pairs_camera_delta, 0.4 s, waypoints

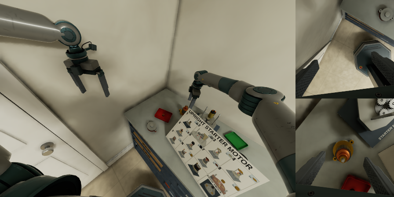R 360 40 839, 0 74 67, -24 65 -72, 92. L -274 -33 512, 0 74 68, 98 14 -16, 128. Base. Camera 1613, 0 -73 -68

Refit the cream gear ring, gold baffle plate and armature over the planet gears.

R: position x=-14 y=+71 z=+75 rotation rx=+0.3 ry=-0.4 rz=-0.3 | L: position x=+0 y=+0 z=+0 | base forward=+0 left=+0 turn_left=+0.0
